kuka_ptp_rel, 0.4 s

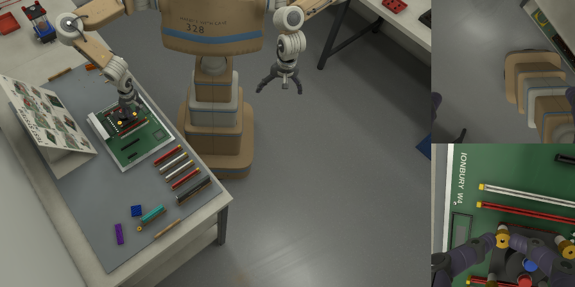R joints 100 50 -125 118 -62 -8 -164, 313 -332 83, 0 0 -100, 75 -66 0, 10, tips 0 -14 145, 0 13 145. L joints 143 28 -124 105 -73 42 -111, 369 255 360, 0 0 -100, 0 -100 0, 126, tips 0 75 146, 0 -74 147. Torso joints 554. Base. Camera 1136 68 1388, -47 -3 -88, -5 100 0

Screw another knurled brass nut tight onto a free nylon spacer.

R: PTP_REL {A1 -2.45, A2 0.65, A3 3.90, A4 -0.25, A5 -2.70, A6 -0.41, A7 49.23}
R: GRIP(0.0)
L: PTP_REL {A1 0.05, A2 -0.04, A3 -0.03, A4 -0.11, A5 -0.05, A6 0.09, A7 -0.11}
